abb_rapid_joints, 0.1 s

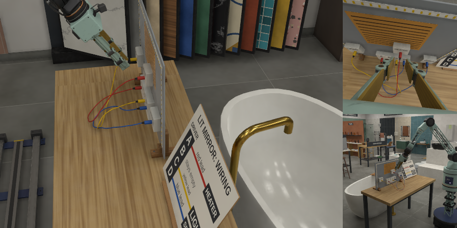R joints 38 37 111 107 -27 117, 600 -630 1083, 1 -56 -83, -100 0 -1, 40. Torso joints 221. Camera -876 -523 1951, 78 -16 -61, -19 -98 1
MoveAbsJ [37.8,37.4,110.7,107.4,-27.4,117.4], vmax, fine, tool0;
g_MoveTo 39.9;
Set_torso [221.3];

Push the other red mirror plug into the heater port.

MoveAbsJ [35.4,34.2,112.2,113.1,-29.5,113.7], vmax, fine, tool0;
g_MoveTo 74.9;
